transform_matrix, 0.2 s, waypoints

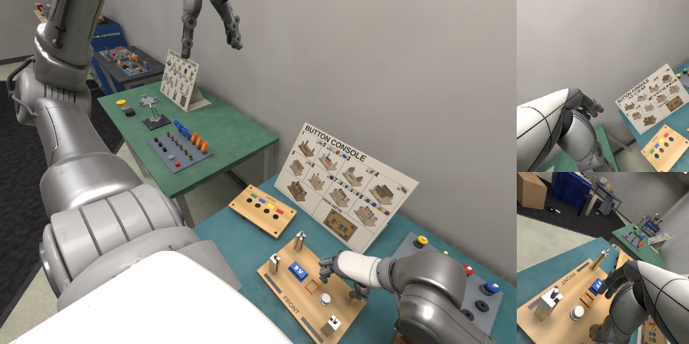R 387 82 922, 0 0 -100, -19 98 0, 53, tips 13 16 134, 26 84 135, 7 86 136, -11 43 70. L 366 531 1380, 0 0 -100, -100 0 0, 104, tips 9 10 133, 25 -112 135, 7 -113 135, -11 -113 131. Base. Head 50 44. Camera 105 66 1517, 46 55 -70, 77 -64 0
right matrix: -0.982 -0.191 0.004 0.387 -0.191 0.982 0.000 0.082 -0.004 -0.001 -1.000 0.922; gripper: 0.053; thumb: 0.013 0.016 0.134; index: 0.026 0.084 0.135; middle: 0.007 0.086 0.136; ring: -0.011 0.043 0.070
left matrix: -0.002 -1.000 0.000 0.366 -1.000 0.002 -0.003 0.531 0.003 0.000 -1.000 1.380; gripper: 0.104; thumb: 0.009 0.010 0.133; index: 0.025 -0.112 0.135; middle: 0.007 -0.113 0.135; ring: -0.011 -0.113 0.131
base: 0.000 0.000 0.000
head: 0.875 0.773

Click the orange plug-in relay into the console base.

right matrix: -0.994 -0.105 0.003 0.430 -0.105 0.994 -0.001 0.062 -0.003 -0.002 -1.000 0.960; gripper: 0.052; index: 0.025 0.085 0.136; middle: 0.007 0.085 0.135
left matrix: -0.002 -1.000 -0.001 0.367 -1.000 0.002 -0.002 0.531 0.002 0.001 -1.000 1.380
